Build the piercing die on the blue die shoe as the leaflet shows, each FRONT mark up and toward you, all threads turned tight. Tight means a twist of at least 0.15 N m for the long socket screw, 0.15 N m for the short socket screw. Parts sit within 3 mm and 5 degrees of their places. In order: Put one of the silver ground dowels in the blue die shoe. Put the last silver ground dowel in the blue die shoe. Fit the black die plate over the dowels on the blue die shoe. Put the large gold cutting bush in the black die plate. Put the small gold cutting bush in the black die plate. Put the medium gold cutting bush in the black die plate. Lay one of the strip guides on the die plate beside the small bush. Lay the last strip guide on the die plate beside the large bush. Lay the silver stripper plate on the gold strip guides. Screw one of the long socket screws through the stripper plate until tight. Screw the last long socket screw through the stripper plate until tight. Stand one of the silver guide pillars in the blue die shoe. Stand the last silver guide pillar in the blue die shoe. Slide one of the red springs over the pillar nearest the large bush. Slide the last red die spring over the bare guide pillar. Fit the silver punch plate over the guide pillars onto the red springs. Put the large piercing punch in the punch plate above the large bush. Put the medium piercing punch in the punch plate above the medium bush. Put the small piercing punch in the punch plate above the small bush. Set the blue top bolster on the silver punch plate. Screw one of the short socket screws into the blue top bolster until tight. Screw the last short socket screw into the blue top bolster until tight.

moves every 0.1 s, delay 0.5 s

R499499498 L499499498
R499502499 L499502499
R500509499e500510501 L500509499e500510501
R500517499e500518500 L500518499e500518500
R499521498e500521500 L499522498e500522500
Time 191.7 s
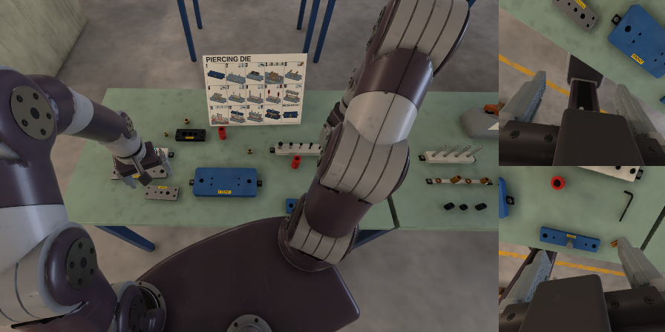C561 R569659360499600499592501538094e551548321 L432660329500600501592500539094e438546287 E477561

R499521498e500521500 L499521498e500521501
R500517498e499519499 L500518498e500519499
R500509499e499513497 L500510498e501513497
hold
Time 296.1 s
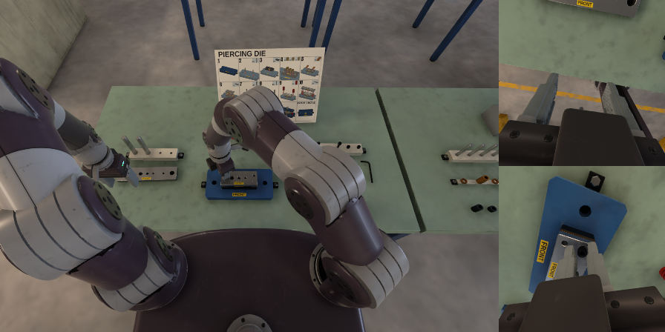C561 R480699350501600499441501580017e504584319 L406671330500600499600500501063e427554299 E499561

R501499499500489500500
hold
hold
hold
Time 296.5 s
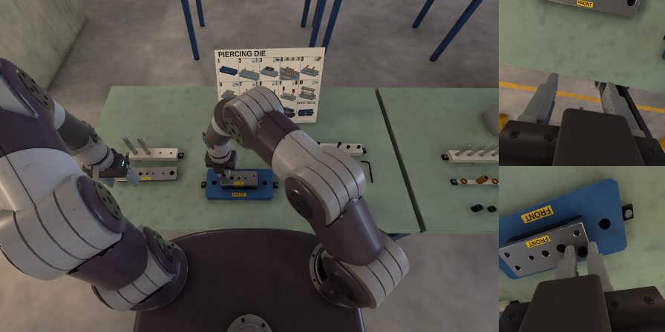C561 R480699350501600499400501504017e503584319 L406671330500600499600500501063e427554299 E499561

R502499499500525500500
R502499499500550500500
R501499499501557500500
R501499499501559500500
R501499499500558500500
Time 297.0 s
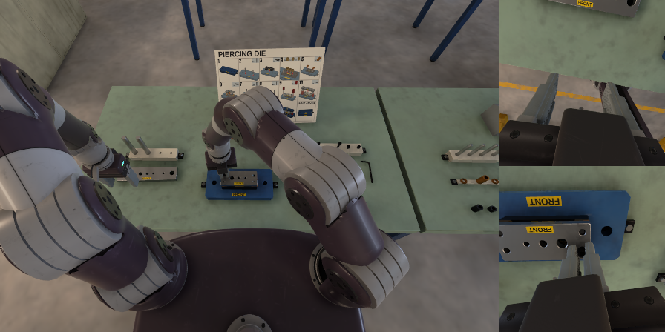C561 R480699350501600499401501484011e503584319 L406671330500600499600500501063e427554299 E499561

R501499499500558500500
R501499499500557500500
R501499499500557500500
R501499499500558500500
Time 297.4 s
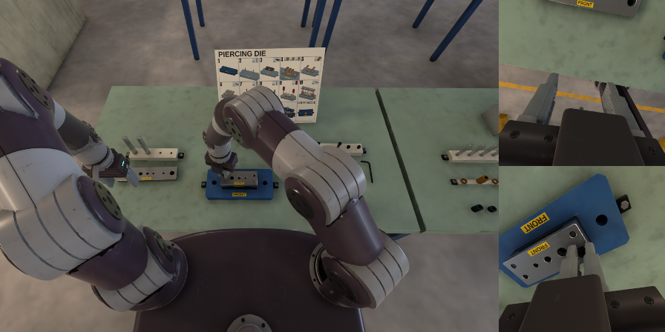C561 R480699350500600499410501544011e504584319 L406671330500600499600500501063e428554299 E499561

R501499499500559500500
R501499499500559500500
R501499499500557500500
R501499499500558500500
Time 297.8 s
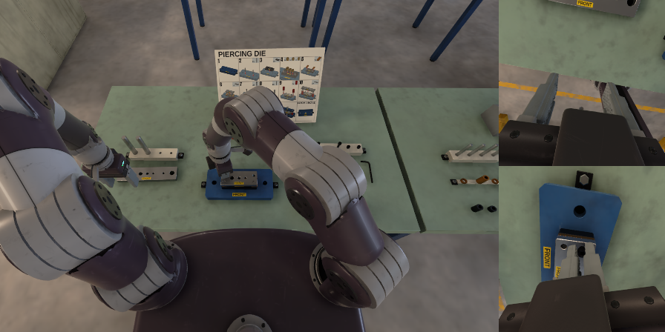C561 R480699350500600499478501598011e504584319 L406671330500600499600500501063e428554299 E499561

R501499499500558500500
R501499499500558500500
R501499499500559500500
R502499499500558500500
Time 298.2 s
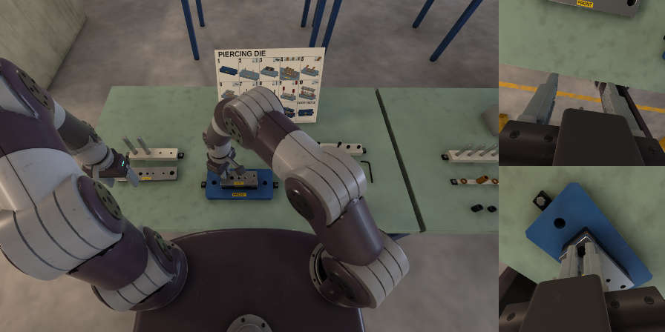C561 R480699350500600499563500578011e504584319 L406671330500600500600500501063e428554299 E499561

R502499499500558500500
R502499499500557500500
R502499499500559499500
R502499499500559499500
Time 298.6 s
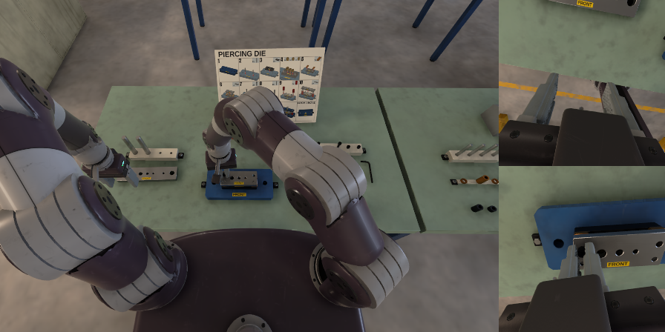C561 R480699350500600499600500499011e504584319 L406671330500600499600500501063e428554299 E499561

R502499499500558500500
R502499499501557500500
R502499499501554499510
R502499499500533499507
